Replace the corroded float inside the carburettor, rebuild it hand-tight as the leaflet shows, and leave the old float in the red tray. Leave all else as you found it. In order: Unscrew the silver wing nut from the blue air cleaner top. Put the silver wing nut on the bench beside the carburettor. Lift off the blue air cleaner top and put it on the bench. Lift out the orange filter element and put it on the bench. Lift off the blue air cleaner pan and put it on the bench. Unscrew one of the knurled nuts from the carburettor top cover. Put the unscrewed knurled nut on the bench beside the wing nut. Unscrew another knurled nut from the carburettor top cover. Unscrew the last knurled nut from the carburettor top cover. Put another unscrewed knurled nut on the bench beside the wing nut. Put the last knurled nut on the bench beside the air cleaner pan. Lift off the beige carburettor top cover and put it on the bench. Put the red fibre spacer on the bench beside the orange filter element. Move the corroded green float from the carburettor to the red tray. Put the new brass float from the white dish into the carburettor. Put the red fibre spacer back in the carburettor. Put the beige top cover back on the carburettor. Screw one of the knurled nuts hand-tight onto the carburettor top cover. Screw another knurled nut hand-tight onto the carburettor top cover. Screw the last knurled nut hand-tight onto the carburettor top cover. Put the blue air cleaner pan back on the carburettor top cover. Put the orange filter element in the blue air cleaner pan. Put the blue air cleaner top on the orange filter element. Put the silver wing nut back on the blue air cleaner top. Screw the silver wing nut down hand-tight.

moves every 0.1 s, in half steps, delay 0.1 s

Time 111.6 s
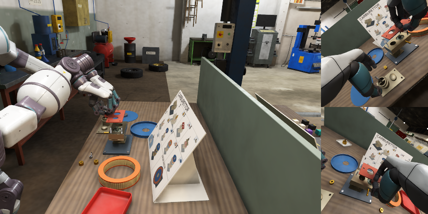C522 R443601471514599500599486491000t524546633i527569636m509556579e389578365 L429610526501600500401501516070t521488653i534397655m509397655e332600611

R466512387502484500500e417480375 L564464512
R468510389500484502500e409474376 L573492517
R472508395500484502500e402466384 L563500516
R470512397500484502500e396460390 L536504511
R468526395502486502500e390460396 L512502504
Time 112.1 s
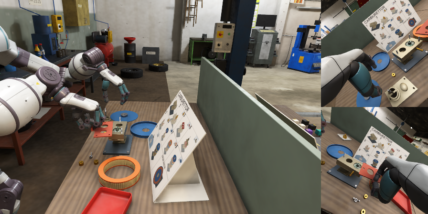C522 R435604444514599502599486505000t524546633i527569636m509556579e368573335 L442604529499600500401499516070t521488653i534397655m509397655e342597608

R470544401502486500500e390464408
R474560409502486500500e393468424
R475568415502488500500e398466436
R475568413500488500500
R473568411500488500500
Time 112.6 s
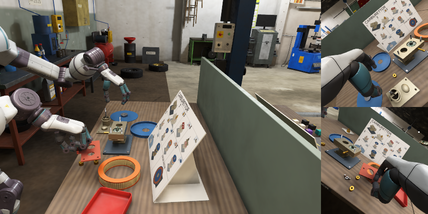C522 R428617420514599504598486516000t524546633i527569636m509556579e341564313 L443604529500600500401500516070t521488653i534397655m509397655e343597607

R475568417502490500500
R484586447502494500500
R495600484
R502582504
R504542506500500500500
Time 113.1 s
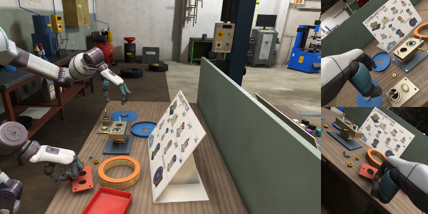C522 R424638407513599505596486522000t524546633i527569636m509556579e326560306 L442604529500600500401500516070t521488653i534397655m509397655e343597607

R500512502
L498500500
R498508500
hold
hold
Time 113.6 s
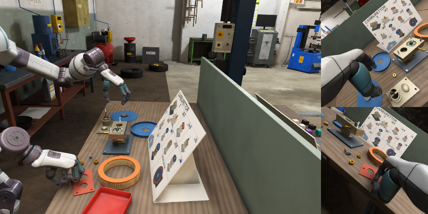C522 R424641408513599505596486522000t524546633i527569636m509556579e326563307 L442604529500600500401500516070t521488653i534397655m509397655e343597607

hold
Li500499500
Lt501503500i499495500m499506498
Lt500510501i495487501m498522487
Lt500519500i493484500m498539467
Lt500521499i492481498m500539453
Lt501515498i493486497m503523456
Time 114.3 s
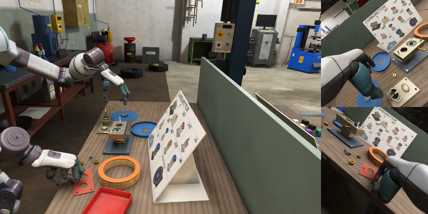C522 R424641408513599505596486522000t524546633i527569636m509556579e326563307 L442604529500600500401500516075t521499654i529384656m506423638e343597607

Lt500507498
hold
Li499500500m500500497
Rt503515492i503484490 Lt500495502i499502501
R500510500t501505498i501494497 L506502500t500492502i499505502
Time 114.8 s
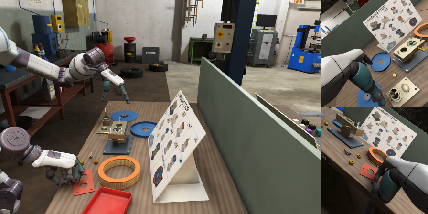C522 R424641408513599505596486522000t524546633i527569636m509556579e326563307 L442604529500600500401500516086t521514651i522370653m509446594e343597607

Rt499500500i499500500 L516502503t500490501i500507501
Rt500499500i499501500 L548506512500500498500t500489500i500509501
Rt500498500i499501500 L579510519500500496500t500491500i500509500
Ri500501500 L601514524498500494500i500506498
Rt500497500i499503500 L605512526498500494500t500498499
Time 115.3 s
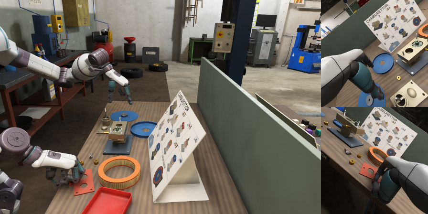C522 R424641408513599505596486522000t523545632i527570635m509556579e327563307 L451605531501600500401501516063t521498655i521385657m509446593e346597605

Rt501492501i499509501m500499504 L603512528500498494500t500495500i500504499
Rt500491501i498512501m500498508 L601512528500498492500t500491500i500507500
R500488498t500495501i498511501m500498509 L601512526500500492500t500490499i500509500
R500470498t500499500m500500508 L601514526500500492500t500490500i500510500e541488472
R502442500i500501500m500500506e500470492 L601510526500500492500t500490500i500510500e543484470
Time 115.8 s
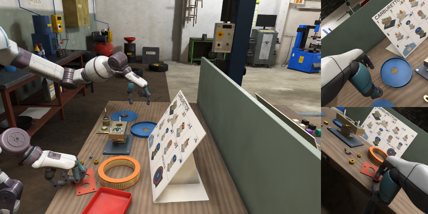C522 R424641408513599505596486522011t524536633i526581635m509554586e326563307 L477609538504600499401504516048t521489653i522395654m509446593e357596597

R504426504i500497500e504466492 L601512526498500490500t500490500i500511500e543486466
R512434508i500496500 L601512528t500491500i501511500e546486462
R513460515i500497500m500500501 L601512528500498492500t500491500i500504500e548482460
R512484510 L601512528500498492500t500498500i500504500
L603510526500498490500t500497500i500503500
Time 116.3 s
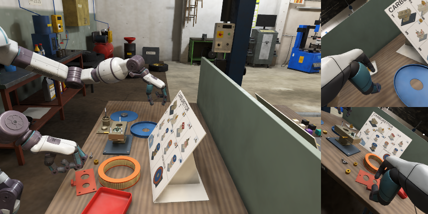C522 R426627409513599505596486522010t524537633i526580636m509554592e328558306 L502612544509600498402509516026t521475653i522411654m509446593e369591588

L601512526500500490500
L599510526500500490500t501488498i502512498m500500497
R500500500 L601506530500498492500t500498500i500501500m499500500
L603502532500498492500m500500501
L587514525i499494501
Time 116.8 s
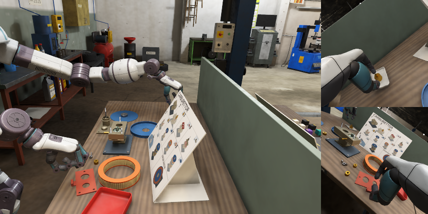C522 R427626410513599505596486522009t524537633i526580636m509554593e329558306 L528615550513599497402514516014t522466652i523419654m509446592e384582574

L563532518502498494500
L532548509
L510548504
L498536502
L498516500
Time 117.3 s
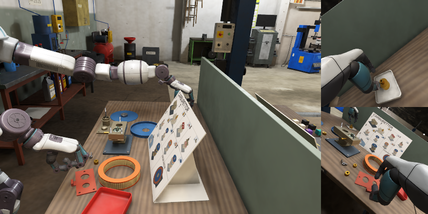C522 R427626409513599505596486522009t524537633i526580636m509554593e329558306 L541623553516599497402516515020t521470653i522413655m509446593e394572560

hold
hold
hold
hold
hold
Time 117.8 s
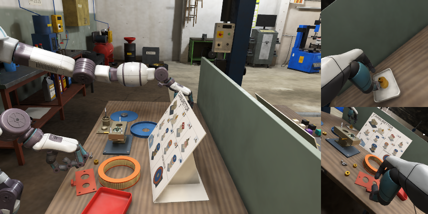C522 R427626410513599505596486522009t524537633i526580636m509554593e329558306 L541625553517599497403517515020t521470653i522413655m509446593e394573560

Rt500500501i500501501
Rt501495507i498508510
Rt500479518i496526518
Rt501465519i496536516
Rt499462510i498536505
Rt498472501i500519499
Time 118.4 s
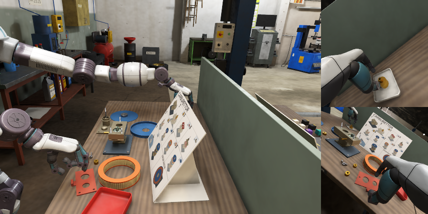C522 R427626410513599505596486522045t524515652i522607655m509554593e329558306 L541625553517599497403517515020t521470653i522413655m509446593e394573560

Rt497486498i500510498
Rt498493498
hold
R500500502t500506501i501498501
R504496506t500510501i500496501
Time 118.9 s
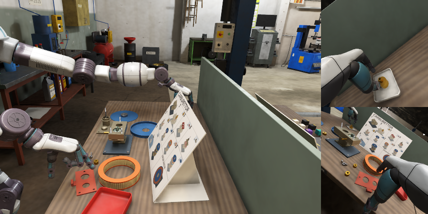C522 R427626410513599505596486522084t521487652i521628653m509554593e329558306 L541625553517599497403517515020t521470653i522413655m509446593e394573560

R507490516500500502500t500512501i500493501
R517480533t500511500i500491500
R522472549498500504500t500511500i500491500
R528466557t500511500i500491500
R528464559498502504500t500511500i500490500
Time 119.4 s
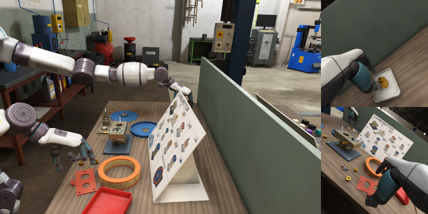C522 R429623416512599505597488522061t522504653i522616654m509554593e335561309 L541625553517599497403517515020t521470653i522413655m509446593e394573560

R528464559498502504500t500511500i500489500
R526464559t500511500i500489500e568514541
R526466557498500502500t500510500i500490500
R526466557498500504500t500509500i500490500
R526466557t500508500i501490500
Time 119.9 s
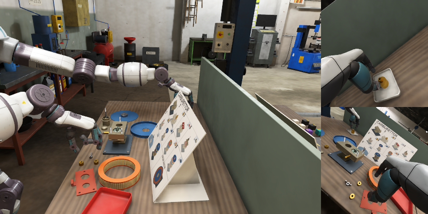C522 R436614430509600504597491521035t522521653i522599655m509554593e352566319 L541625553517599497403517515020t521470653i522413655m509446593e394573560

R528464557498502504500t500508500i501489500
R528466557t500499500i500498500
R526466559498502504500t501511498i501488498m500500498
R526470559t500501500i500498500m500501500e560498554
R528472561498500504500t499502500i500498500e560494558
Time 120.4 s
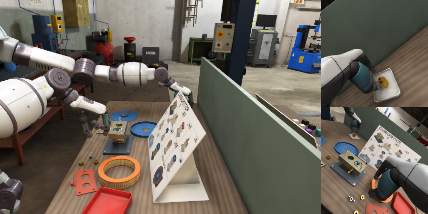C522 R442605444505600502598495520020t522530653i523586654m509554592e368569332 L541625553517599497403517515020t521470653i522413655m509446593e394573560

R530478561498500504500t500509498i501491498m500500499e558496560
R529480565498500504500t500499500i500501500m500500501e558500564
R529482565498502504500t500501500i500500501e555500566
R528482561t499495502i499505502e550496562
R522492549500502502500t500498501
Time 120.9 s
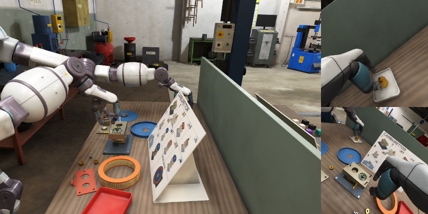C522 R449599460501600500598499520013t522535652i523582654m509554593e382568348 L541626553517599497403517515020t521470653i522413655m509446593e394573560

R515510535500500502500
R509526518
R504538510
R500538502
R498526500
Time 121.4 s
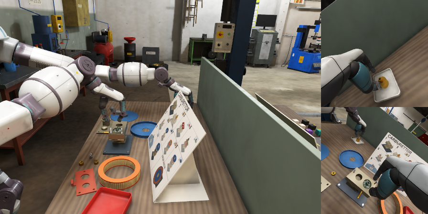C522 R453603468499600500598501519016t521533653i523584655m509554593e387570356 L541625553517599497403517515020t521470653i522413655m509446593e394573560

R500512498
hold
hold
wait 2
R512516510t500504500i501496500 L496480496
R521530519t500506500i501494500 L494462492500500498500
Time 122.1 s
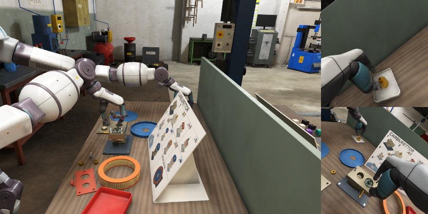C522 R453606468500600500598500519016t521533653i523584655m509554593e386572356 L541625553517599497403517515020t521470653i522413655m509446593e394573560

R517536517i501494500 L494470490
R508526508t500505500i501494500 L492500492
R502516500t500504500i501494500 L494526494500502500500
Rt500504500i501494500e500496498 L500534498
Rt499505500i500494500 L502524500
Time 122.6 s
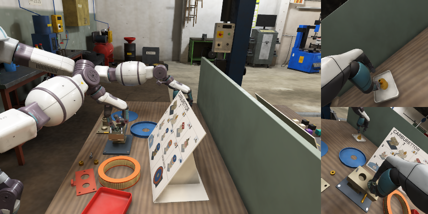C522 R456612471500600500598500519004t522540653i524575655m509555593e387575359 L539622552518598498403518515020t521470653i522413655m509446593e392576563

Rt500503499i500496499
Rt500509497i501490496m500500497
Rt502516495i503484494m500499496
Rt502517494i503482493m500499496 L500500500
Rt502517494m500500496
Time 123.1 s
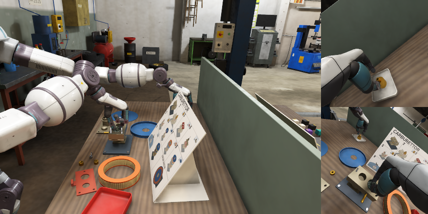C522 R456612471500600500598500519000t521543653i524572655m509554590e387574359 L540626552518598497403518516020t521470653i522413655m509446593e392576562

Rm500500496
R500496500i503482494m500500496
R500484500m500500496
R500470500
R500464500m500500496
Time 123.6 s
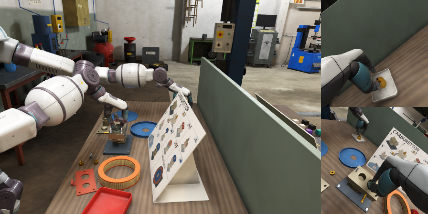C522 R456611471500600500598500519000t521543653i524572655m509554584e387574359 L540626552518598497403518516020t521470653i522413655m509446593e392576562

R500462500
R500456504
R500448506i503482493m500501498
R500442494e510468496
R503442472e501464480
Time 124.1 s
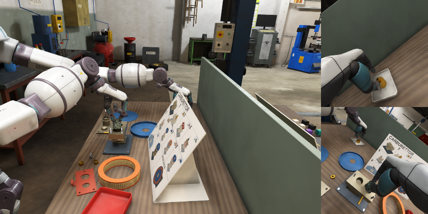C522 R456601472500600500598500519000t521543653i524572655m509554580e390570360 L540626552518598497403518516020t521470653i522413655m509446593e392576562

R507464432e476474449
R508494398e453486422
R509512378e437492409
R509516378e433494413
R510522386e433494421
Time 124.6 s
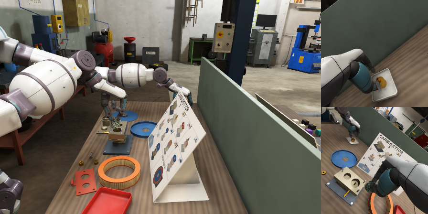C522 R458595454500600500598500519000t521543653i524571655m509555579e382564346 L540626552518598497403518516020t521470653i522413655m509446593e392577562

R510534392e433496429
R510538394e432496435
R508536392e432492439
R508536390e434490441
R508536388e436490445
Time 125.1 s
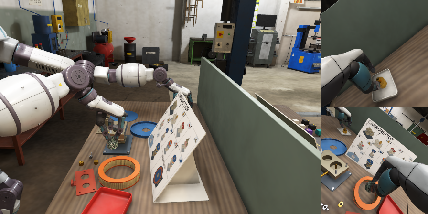C522 R460602426500600500598500520000t521543653i524571655m509555579e365563328 L540625552518598497403518516020t521470653i522413655m509446593e392576561

R510534390e438488452
R510532392e440486458
R510534394e443486462
R508536392e447486466
R508532386e449484468
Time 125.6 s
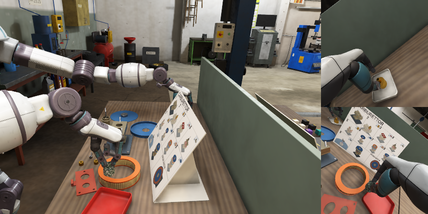C522 R463611399500600500598500520000t521543653i524571655m509555579e350560317 L540625552518598497403518516020t521470653i522413655m509446593e392576562

R510528386500502498500e451482470
R505550416
R502572454
R502566488
R500544504
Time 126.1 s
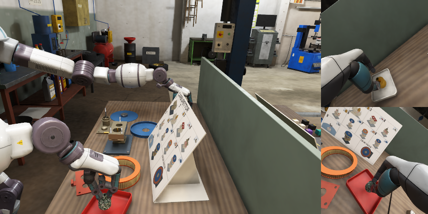C522 R464622376500600500598500519000t521543653i524571655m509555579e340558311 L540625551518598497403518516020t521470653i522413655m509446593e392577562

R500520506
hold
R500500500
hold
hold
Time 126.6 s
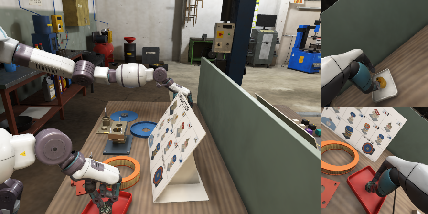C522 R464628376500600500598500519000t521543653i524571655m509555579e341560312 L540625552518598497403518516020t521470653i522413655m509446593e392577562

hold
hold
hold
Rt501513496i502487495 L500514500t500497500i500501500
R500502500t501504499i501495499 L502526502t500493500i500504500
Rt500499500i500501500 L502530502500498502500
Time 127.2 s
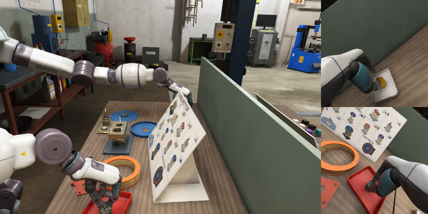C522 R464628376500600500598500519000t521543653i524571655m509555579e341560312 L540626552518598497403518516020t521470653i522413655m509446593e392577562

L502520500t500495500i501505500
L500510498t500496500i501505500
Rt500499500i500501500 Lt500496500
Rt500497500i499503500 Lt500496500i500504500
R500496500t500493500i499508500m500500502 Lt500496500i500504500
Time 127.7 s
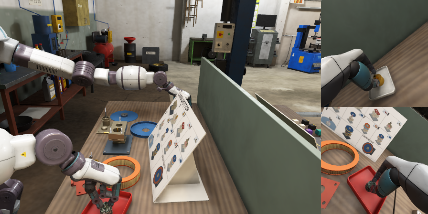C522 R464629376500600500598500519003t521541653i524574655m509555579e341561312 L540631552517599497403517515008t522461653i524420655m509446593e392577560

R502480498t500493500i499509499m500500505 Lt500496500i500504500
R502462498t500496500i499506500m500497507 Lt500495500i501504500
R496452504m500499508 Lt500499500i500501500
R485460513 Lt500494498i501506498m500500498
R477482521i500499500m499501505 Lt501487496i502513496m500501496
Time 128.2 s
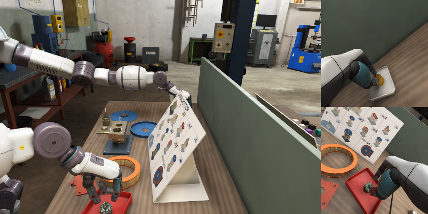C522 R464622376500600500598500519014t521534653i523583655m509553586e340559311 L540631552517599497403517515002t522457654i524424655m509446593e392577560

R475506523 L502498502t502483494i503517494
R481514515m500500503 L504484504m500500496
Rm500501502 L506468504t503483494m500500496
L492448490m500500496e491494526
L471440471t504483495m500500496
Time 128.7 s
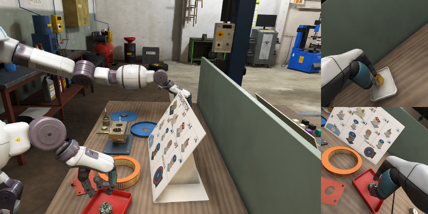C522 R460621380500600500598500519014t521534653i523582655m509554592e339558310 L541628552517598497403517515000t520455653i525427654m509446587e393576560

L444450444500502500500m500500496
R498500502 L423470425
L413478415498502502500t505483494m500500496
L413472415
L415468415
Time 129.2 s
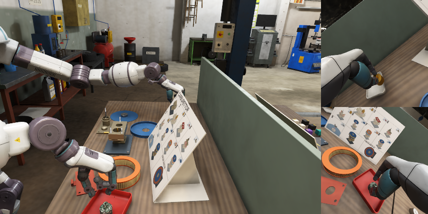C522 R460621381500600500598500519014t521534653i523582655m508555593e339558310 L527616539518598498403518515000t520455653i525427654m509446581e383586572

L417470417m500498499
R500500500 L417468421
L419470421e480520511
L419468421
L419470421
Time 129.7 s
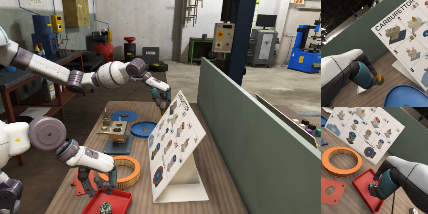C522 R460621380500600500598500519014t521534653i523582655m508555593e339558310 L506608519518598498403518515000t520455653i525427654m509444579e375595576

L419468421t506483494
L419468419500502504500
L419468419
L419466421
L419470421
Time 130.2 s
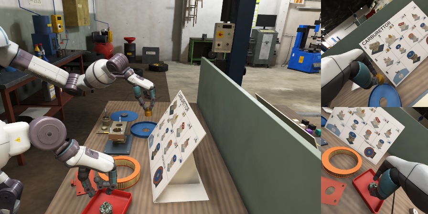C522 R460621380500600500598500519014t521534653i523582655m508555593e339558310 L485600500518598497403518515000t522455653i525427654m509444579e372599574

L417474421e507510476
L415482417e507512470
L413490417e505516466
L417502419
L431514431
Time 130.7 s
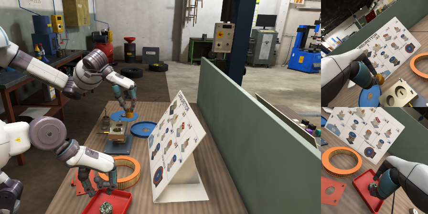C522 R460621380500600500598500519014t521534653i523582655m508555593e339558310 L464594480518598497403518515000t522455653i525427654m509444579e373603568

L460536460
L488550488
L502542504
L504516504
hold
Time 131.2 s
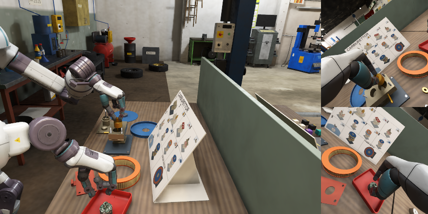C522 R460621380500600500598500519014t521534653i523582655m508555593e339558310 L455602471517599498403517515000t522455653i525427654m509444579e370609564

hold
hold
hold
hold
Rt500499500i500502500
Rt500489502i499514502
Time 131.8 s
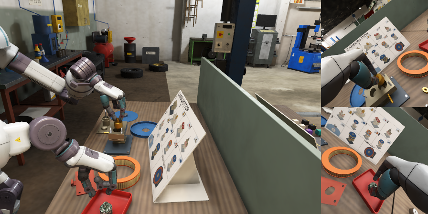C522 R460621380500600500598500519014t521534653i523582655m508555593e339558310 L456602471517599498403517515000t522455653i525427654m509444579e370609564

Rt500472503i498531502
Rt501464500i499538498
Rt501465496i500530495
hold
hold
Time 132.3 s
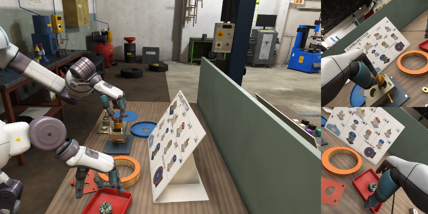C522 R460621380500600500598500519077t522492653i521624655m508555593e339558310 L456602471517599498403517515000t522455653i525427654m509444579e370609564

hold
Lt506483494
hold
hold
hold
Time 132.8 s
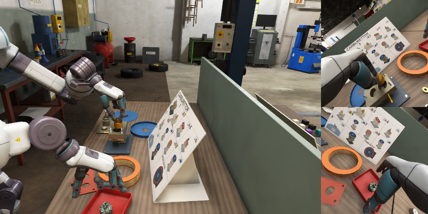C522 R460621380500600500598500519085t522486652i521628653m508555593e339558310 L455602471517599498403517515000t524455653i525427654m509444579e370609564

hold
hold
hold
R498500502t500508502i500498501 L496502502506500506500
R494502506t500512502i500494501 L494504504512502510500
R488502512500498498500t500513501i500491501 L496506502510502508500
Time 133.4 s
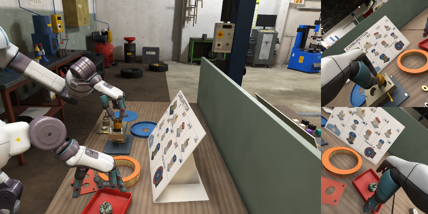C522 R460621381500600500598500519080t522490653i522626654m508555593e339558310 L455602472514599500402514515000t524455653i525427654m509444579e370609563

R481504517t500512500i500491500 L498510500
R473504523500500496500t500511500i500491500 L498520500
R469506527502500496500t500510500i500490500 L498526502t503483494
R465508531t500509497i500490500 L500532502e490508508
R465508533502498498500t501510490i500490494 L500534500e490508508
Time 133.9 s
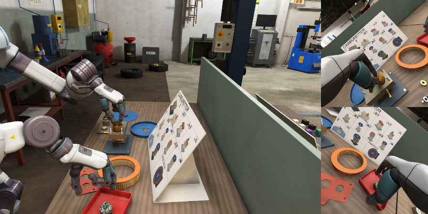C522 R454623386503600501598497520052t522509653i522609655m508555593e336558309 L454606472512599503402511517000t524455653i525427654m509444579e371609563

R465508533502498496500t502511484i501490489 L500534500e488510506
R467508531t501508485i502491485 L500530500500500500500
R465508531502500496500t501506490i503491487e490496496 L500518500
R465508531502498496500t500507495i502491492
R465508531502498496500t500507498i501491497
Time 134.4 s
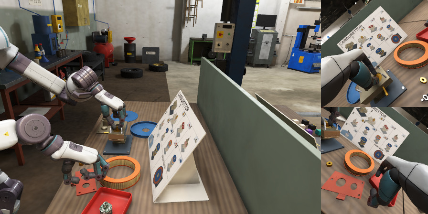C522 R445625394506600502598493520028t524524634i525591637m508555593e333558308 L454613472512599503402511516000t523455653i525427654m509444579e368611564

R465508531t500508499
R465508531502500496500t500506500i501495500
R465508531t500502500i500496500
R465508531502498496500
R465508533t500501500i500499500
